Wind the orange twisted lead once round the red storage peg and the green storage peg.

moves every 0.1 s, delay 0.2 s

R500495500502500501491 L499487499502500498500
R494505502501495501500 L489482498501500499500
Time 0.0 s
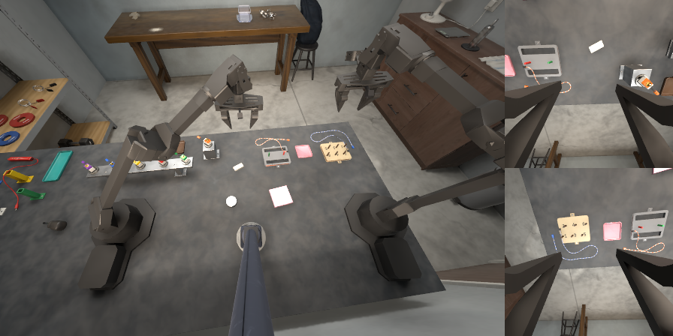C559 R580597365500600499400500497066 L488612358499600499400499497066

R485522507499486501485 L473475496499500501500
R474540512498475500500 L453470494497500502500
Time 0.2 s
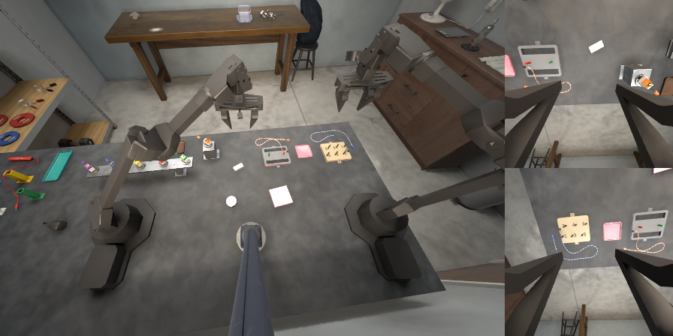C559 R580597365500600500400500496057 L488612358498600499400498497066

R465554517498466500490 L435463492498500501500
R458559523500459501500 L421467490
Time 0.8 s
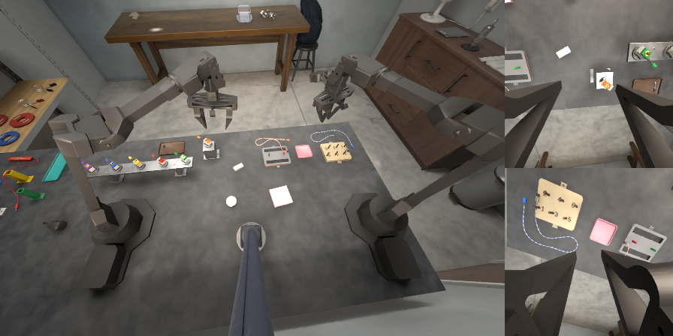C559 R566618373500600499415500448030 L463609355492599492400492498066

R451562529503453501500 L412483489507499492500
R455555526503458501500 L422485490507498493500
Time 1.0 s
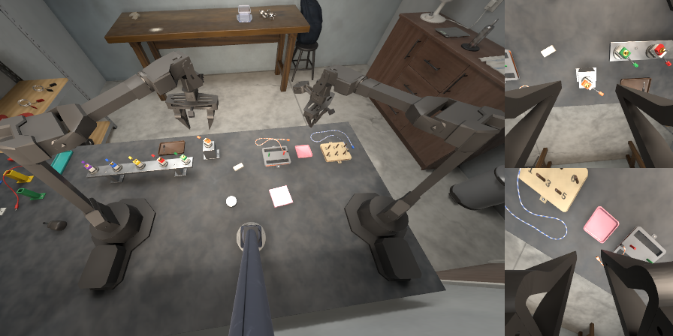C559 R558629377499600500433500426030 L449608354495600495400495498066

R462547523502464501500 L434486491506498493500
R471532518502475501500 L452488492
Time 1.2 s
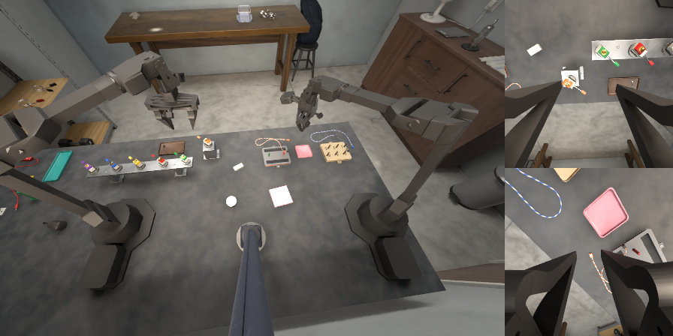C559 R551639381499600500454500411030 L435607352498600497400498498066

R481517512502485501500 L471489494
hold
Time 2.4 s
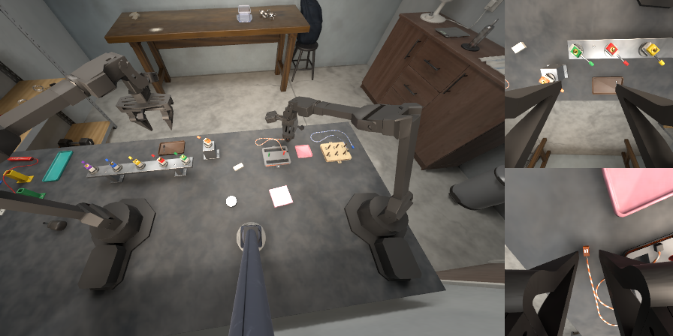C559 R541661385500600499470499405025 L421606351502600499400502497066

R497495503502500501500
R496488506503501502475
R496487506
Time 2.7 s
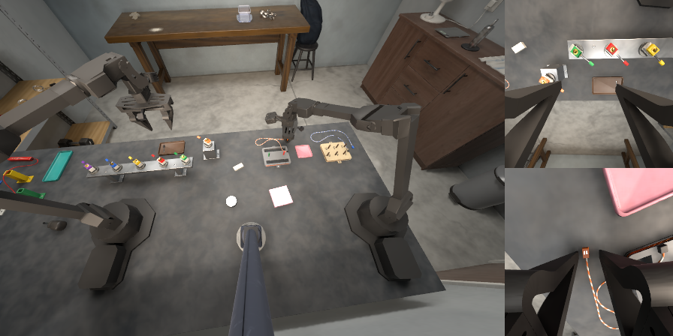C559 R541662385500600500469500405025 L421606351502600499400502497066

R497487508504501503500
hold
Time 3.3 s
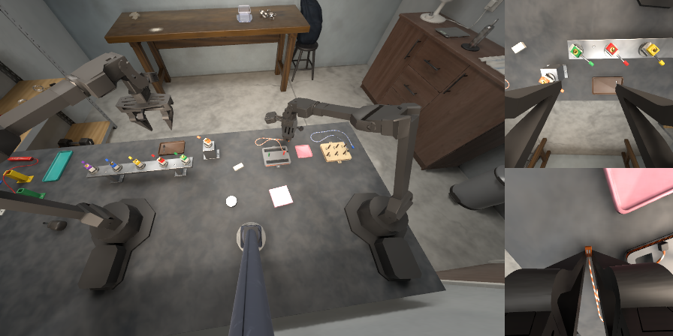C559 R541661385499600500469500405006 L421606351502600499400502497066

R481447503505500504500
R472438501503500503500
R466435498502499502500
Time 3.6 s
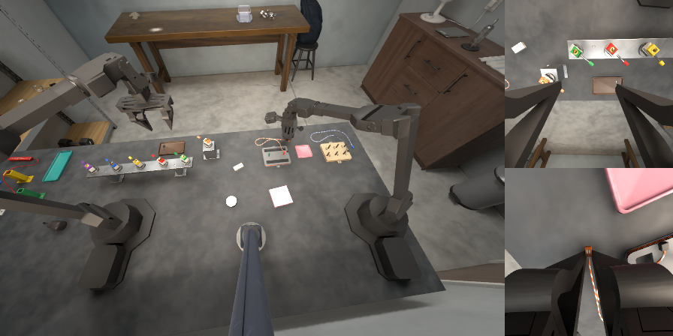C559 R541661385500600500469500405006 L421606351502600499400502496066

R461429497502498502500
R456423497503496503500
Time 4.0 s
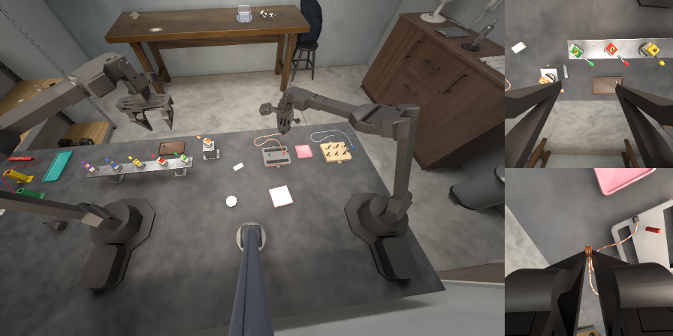C559 R533647384500600500469500405006 L421606351502600499400502496066

R442401493520487519500
R439409489524486524500
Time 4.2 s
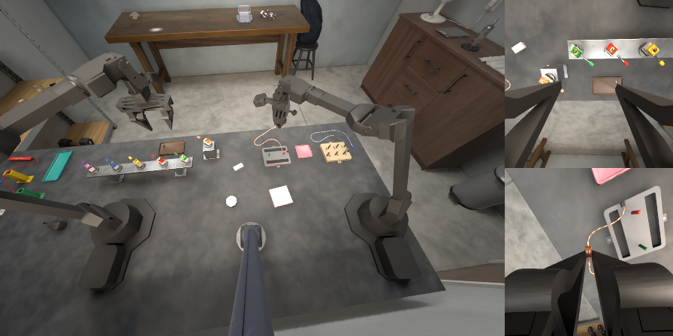C559 R526635384498600502472501404006 L421606351502600499400502496066

R434417482525487527500
R428419475524489530500
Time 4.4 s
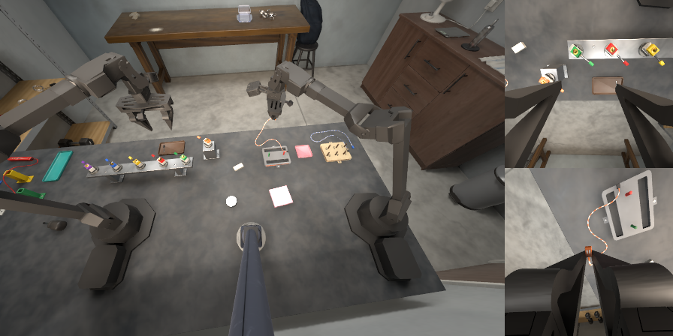C559 R518623384490599509477507403006 L421606351502600499400502496066

R424430465520493531500
R423445456514496530500
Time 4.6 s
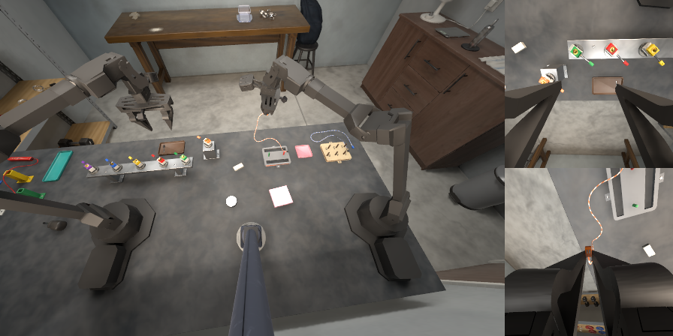C559 R508615382479596518483514403006 L421606351502600499400502496066

R426463445506499527500
R434479434499500521500
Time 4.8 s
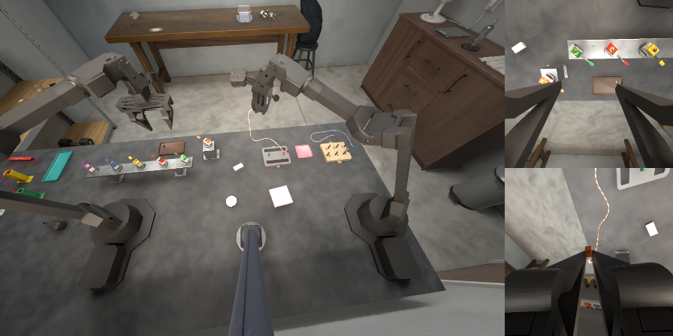C559 R497608378465590526485522404006 L421606351502600499400502496066

R449490424493501512500
R466500417487502502500
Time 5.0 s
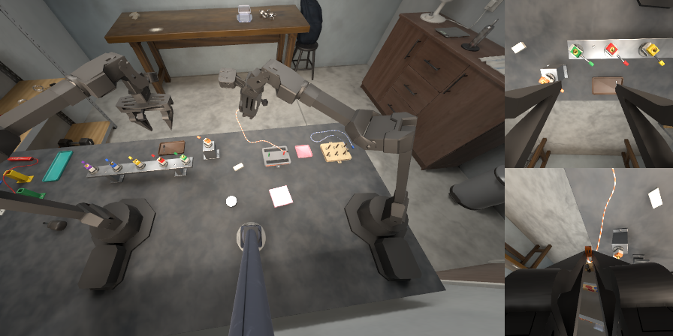C559 R484605371454584529482524404006 L421606351502600499400502496066

R487515414484503490500
R507525414481503479500
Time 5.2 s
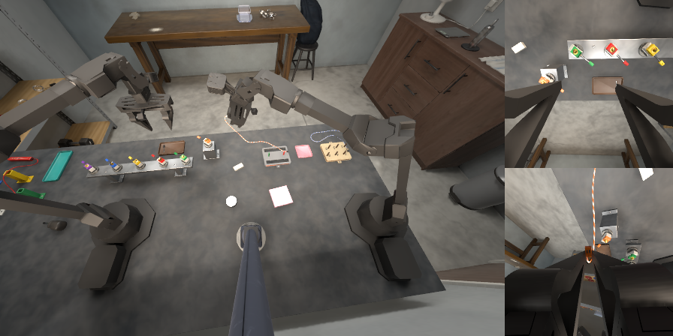C559 R475604361447580527480519404006 L421606351502600499400502496066

R529521416477501471500
R547511420474499468500
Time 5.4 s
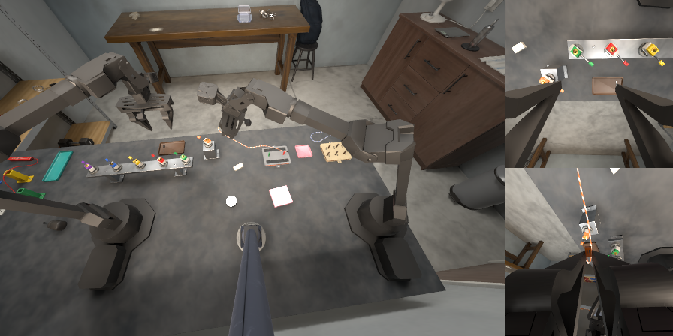C559 R472607348450584521478511403006 L421606351502600499400502496066

R561505430472498469500
R570505441472497473500
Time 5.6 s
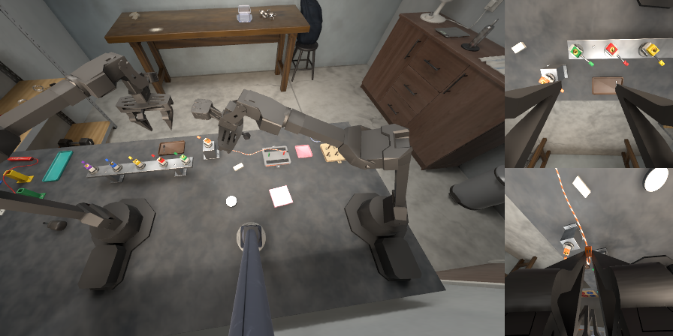C559 R475612335463592511478503403006 L421606351502600499400502496066

R579503452477498483500
R587495461482499493500
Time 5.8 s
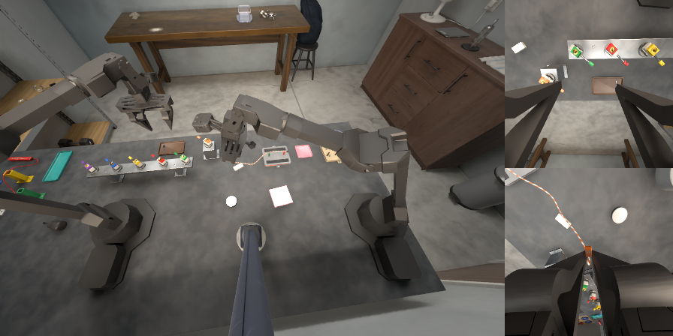C559 R486617321486599493478490403006 L421606351502600499400502496066

R593493473489500501500
R596495484494499504500
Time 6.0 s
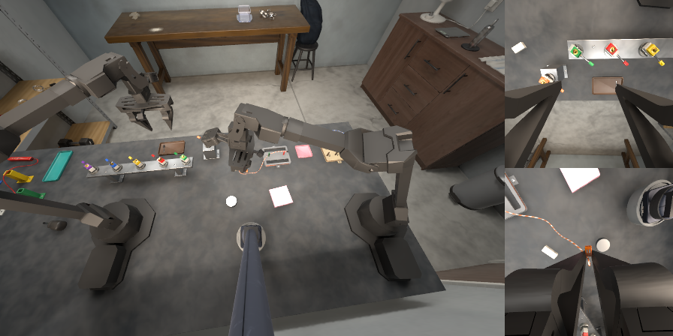C559 R494621315498598482478482404006 L421606351502600499400502496066

R596498497499498505500
R596501508504497505500
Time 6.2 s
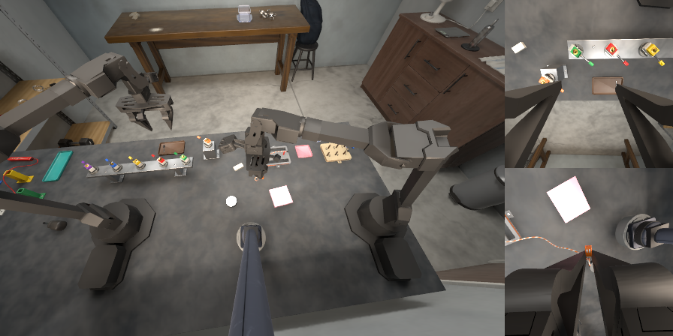C559 R508622310502596474477475406006 L421606351502600499400502496066

R594503520511496505500
R591506530517495505500
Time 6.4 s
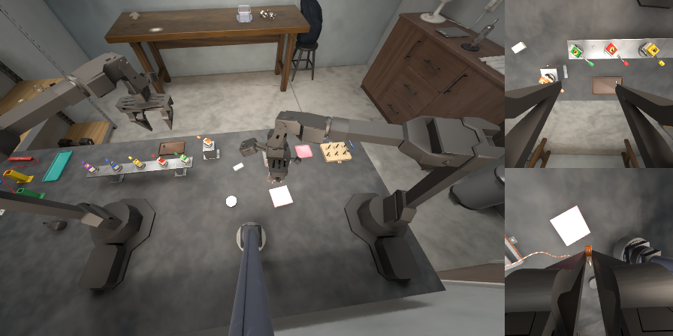C559 R523624309501596471479472406006 L421606350502600499400502496066

R585509541521493505500
R579512551522490505500
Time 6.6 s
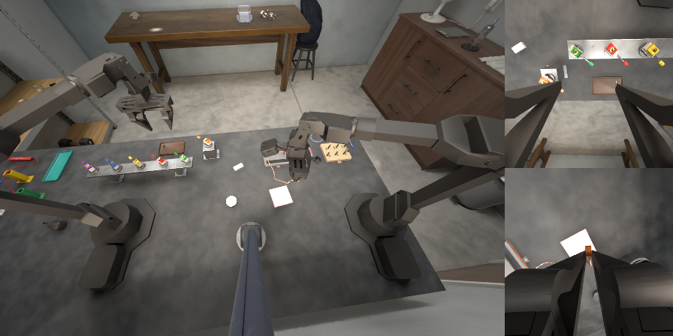C559 R537625311501597474481475405006 L421606350502600499400502496066

R570515563518488503500
R562516573514487502500
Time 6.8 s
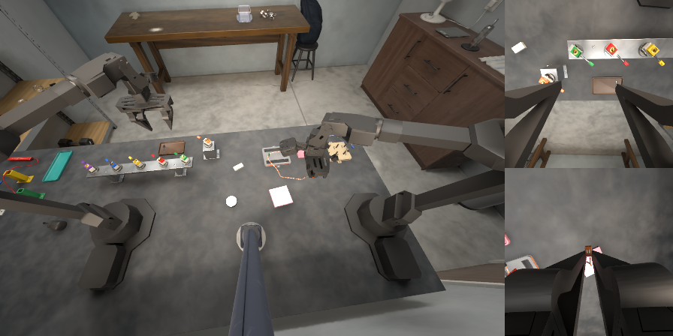C559 R551627316500599483486484402006 L421606350502600499400502496066

R554515580509486501500
R548514584505486501500
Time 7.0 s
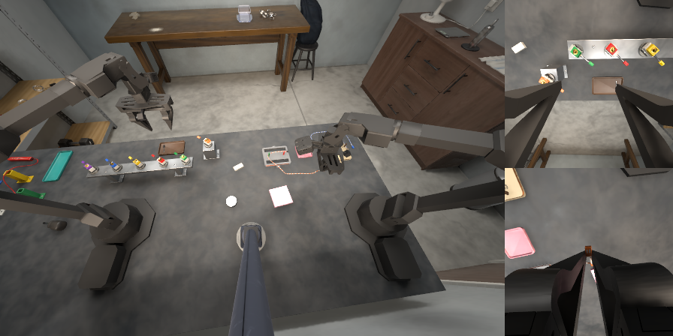C559 R562630325499600493493493400006 L421606350502600499400502496066

R537515586502484500500
R525511589501482500500
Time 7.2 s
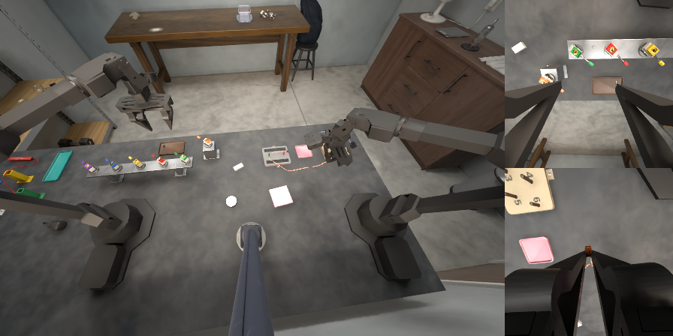C559 R570633337499600499502499400006 L421606350502600499400502496066

R508503588501478500500
R492494586501475500500
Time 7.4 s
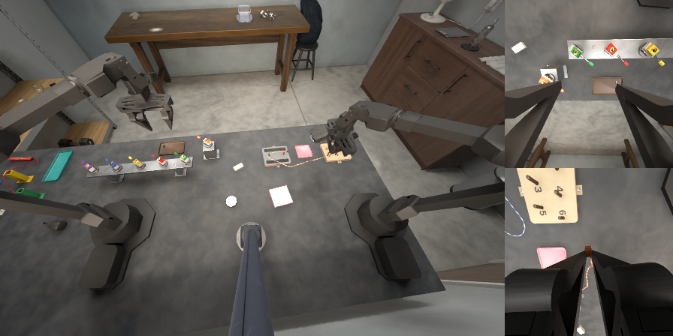C559 R577635349499600500511500401006 L421606350502600499400502496066

R475483578501470501500
R462475569502467501500
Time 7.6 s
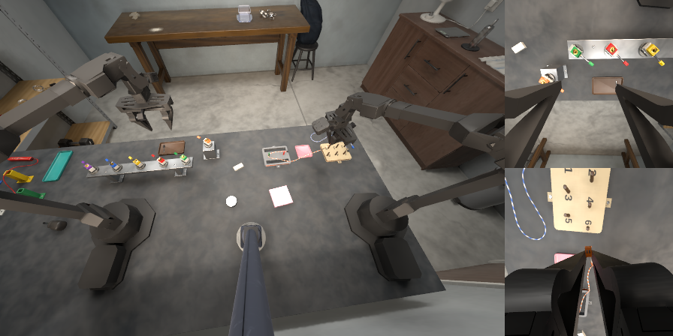C559 R579637362499600500523500403006 L421606350502600499400502496066

R450470559502464501500
R441468550502461501500
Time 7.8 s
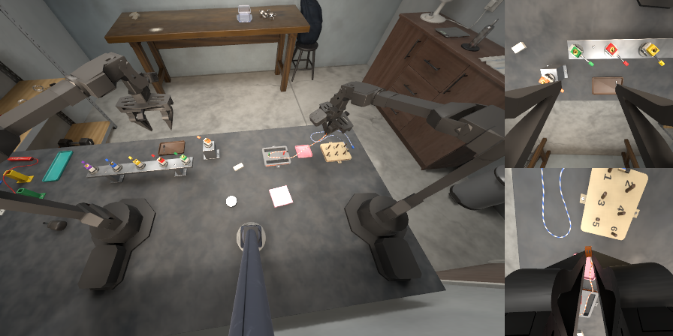C559 R577636375500600500538500407006 L421606350502600499400502496066

R434469539502458500500
R430471531502456500500
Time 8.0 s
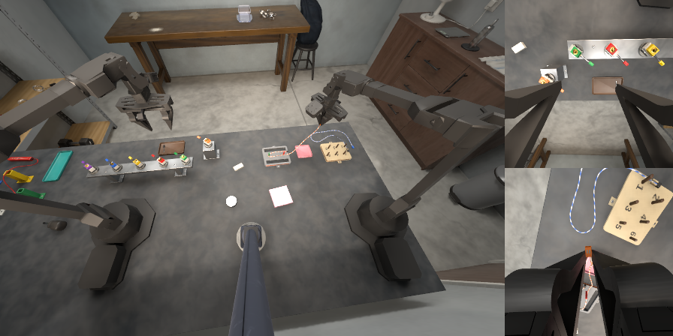C559 R570632384499600500554501416006 L421606350502600499400502496066

R427478524505456502500
R425486519509456503500
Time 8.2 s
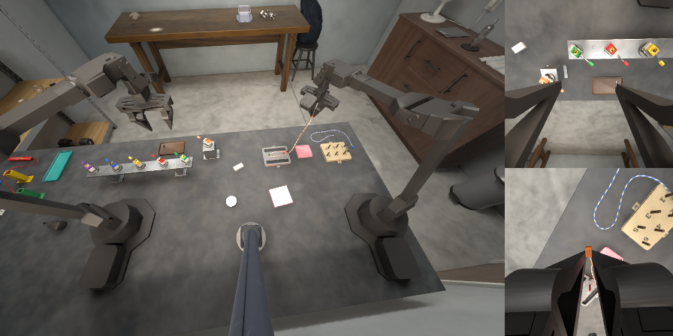C559 R561628391499600500572501430006 L421606350502600499400502496066

R425493515514457506500
R426500511517458508500
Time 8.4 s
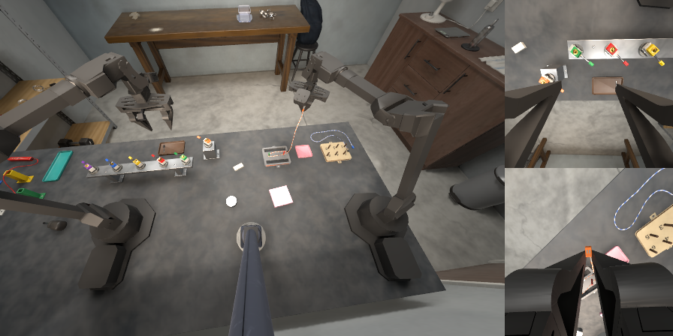C559 R550624395499600501586502450006 L421606350502600499400502496066

R429509508518460508500
R433518506518463507500
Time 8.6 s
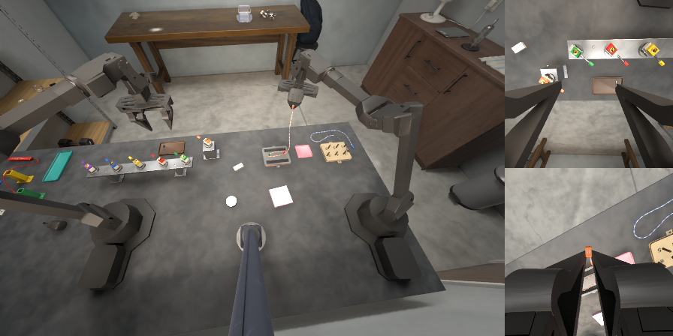C559 R537624398495600507597507477006 L420606350502600499400502496066

R438528503516466505500
R443535501514469504500
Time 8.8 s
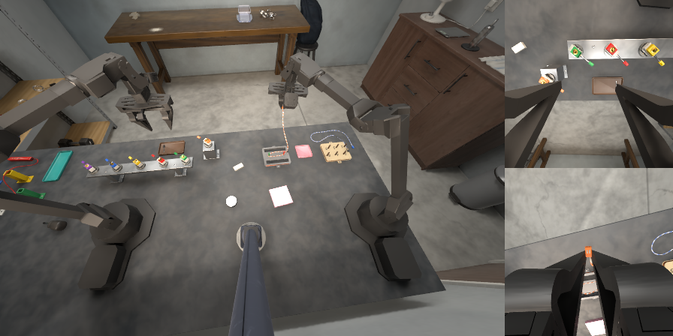C559 R529626399490599512599511494006 L420606350502600499400502496066

R449540498512473503500
R453542497510476502500
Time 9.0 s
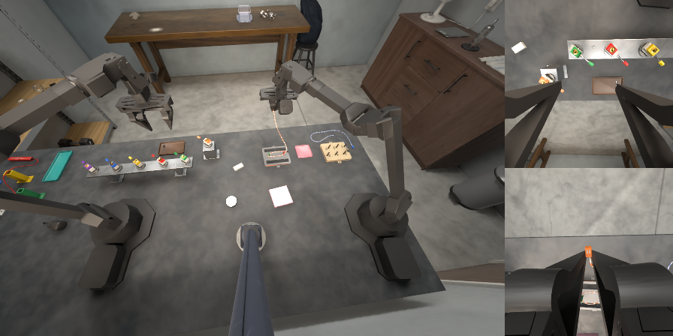C559 R519630400484597518598513515006 L420606350502600499400502496066

R457541495509480502500
R461540494508482501500
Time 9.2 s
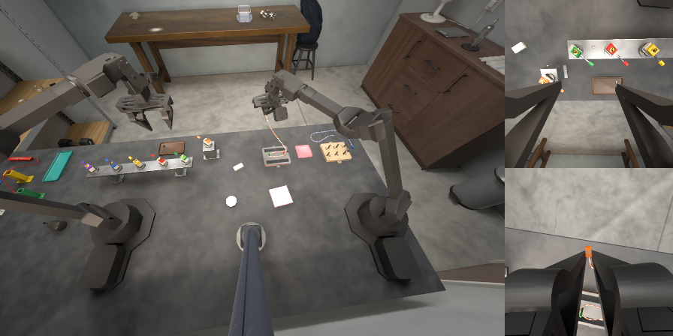C559 R511636400480595522594513531006 L420606350502600499400502496066

R466536493506485501500
R472534491505488501500
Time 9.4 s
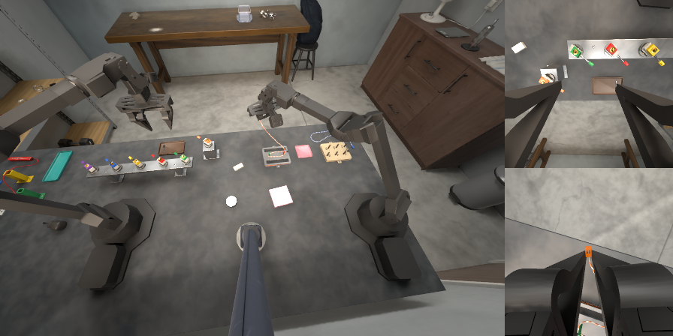C559 R503646399476594524589511544006 L420606350502600499400502496066

R477528492503492501500
R482522492502494501500
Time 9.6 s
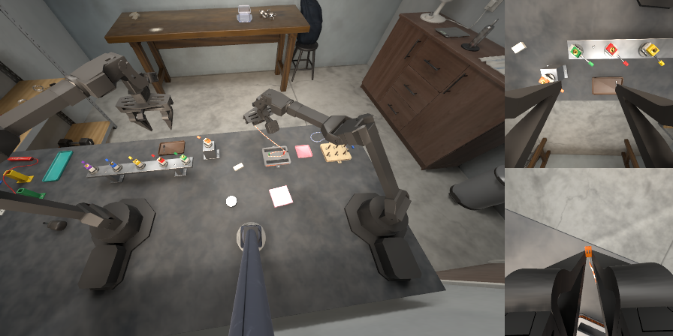C559 R500651398475594524586510550006 L420606350502600499400502496066

R488514493
R492504497
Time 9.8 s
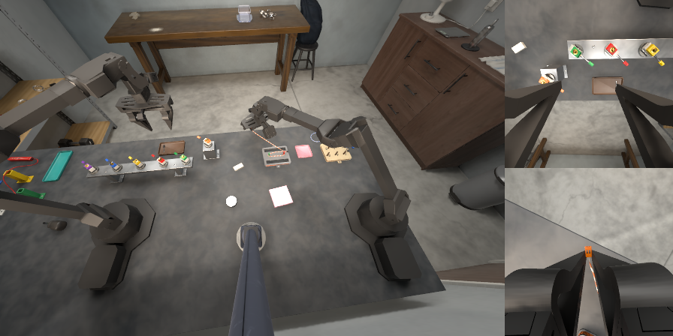C559 R496657397473593524583509555006 L420606350502600499400502496066

hold
hold
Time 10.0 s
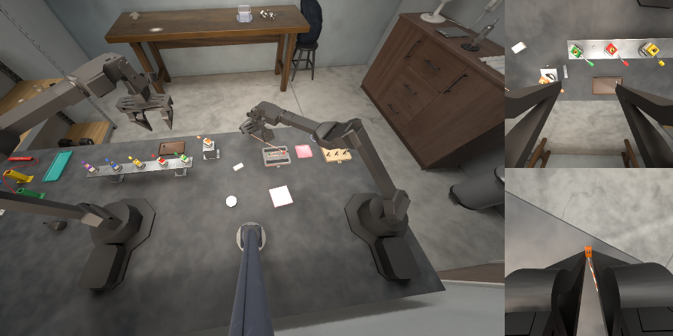C559 R495661395474594523582509557006 L420606350502600499400502496066

R495486502502500502510
R495476504503500504524
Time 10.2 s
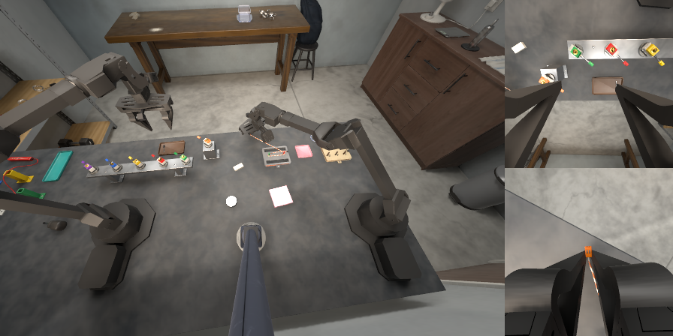C559 R494661395473593524582509557006 L420606350502600499400502496066

R495474505
hold
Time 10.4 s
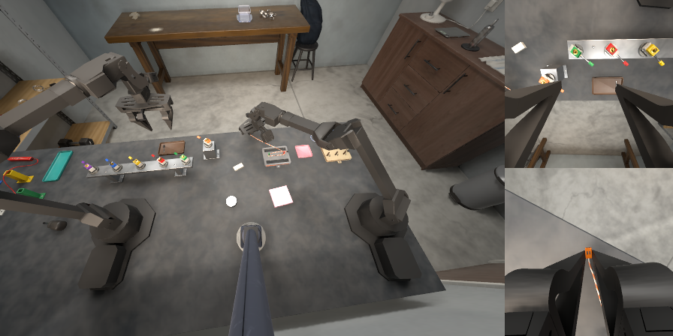C559 R494661395473593524582509557012 L420606350502600499400502496066

hold
R497470505
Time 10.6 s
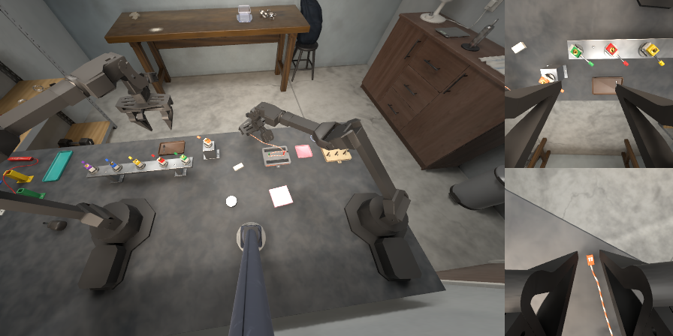C559 R494661395473593524582509557030 L420606350502600499400502496066

R499448506504502505500
R504422506504503506500
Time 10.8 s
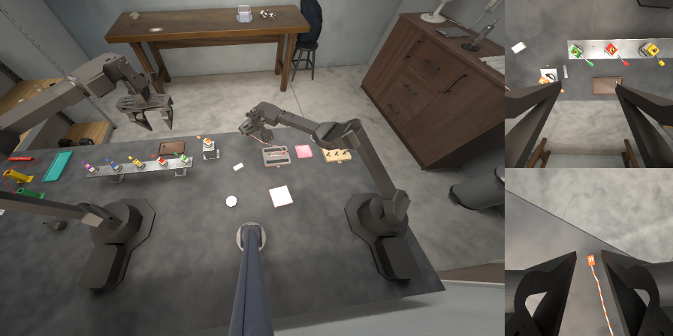C559 R494661395473593524582509557030 L420606350502600499400502496066

R514403503503505505500
R525392500502508504500
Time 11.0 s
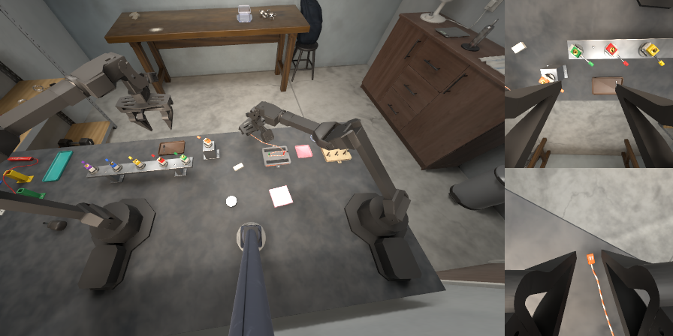C559 R495660395474594523582509556030 L420606350502600499400502496066

R539393496499513503500
R548401494497516502500
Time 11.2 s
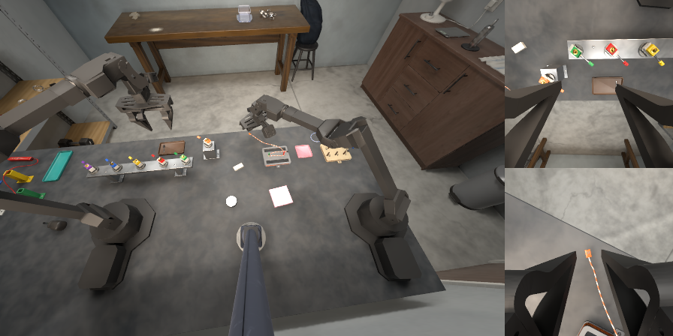C559 R497650395475594523583509554030 L420606350502600499400502496066

R541421495497514502500
R527442498
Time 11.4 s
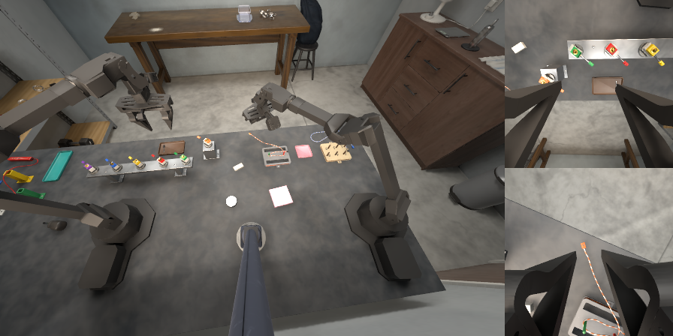C559 R502638394476595522587510549030 L420606350502600499400502496066

hold
hold
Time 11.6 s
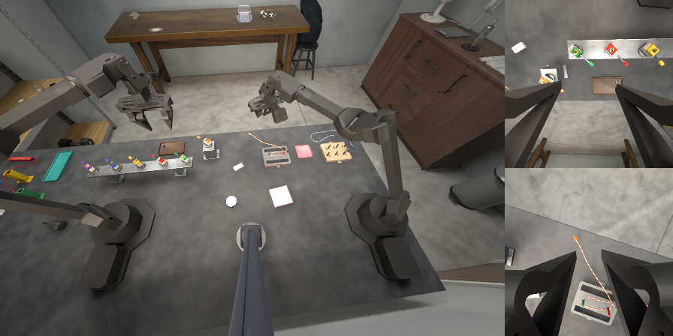C559 R509630394479596521591511541030 L420606350502600499400502496066

hold
hold
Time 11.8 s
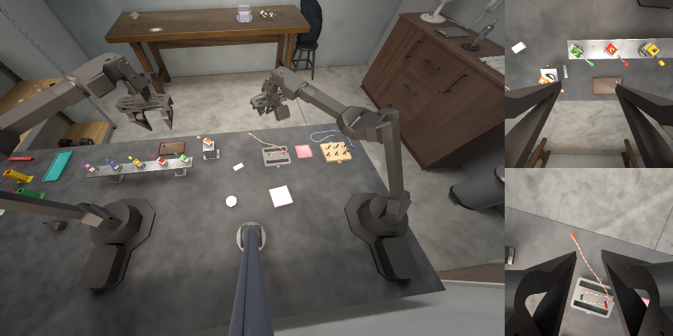C559 R510629393480596520591511540030 L420606350502600499400502496066

hold
hold
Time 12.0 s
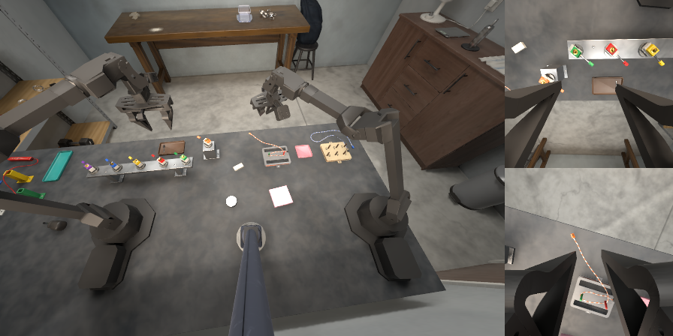C559 R510629393480596520591511540030 L420606350502600499400502496066

hold
hold
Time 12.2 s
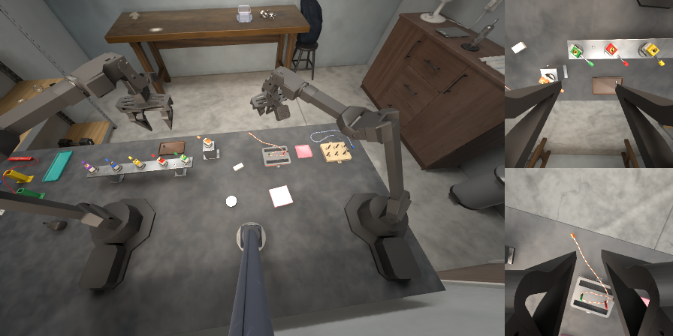C559 R510629393480596520591511540030 L420606350502600499400502496066

hold
hold
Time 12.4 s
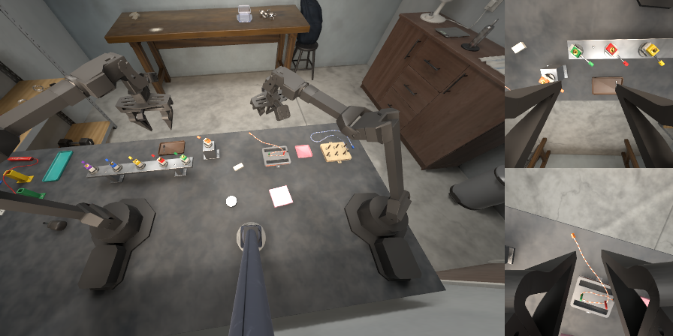C559 R510629393480596520591511540030 L420606350502600499400502496066

hold
hold
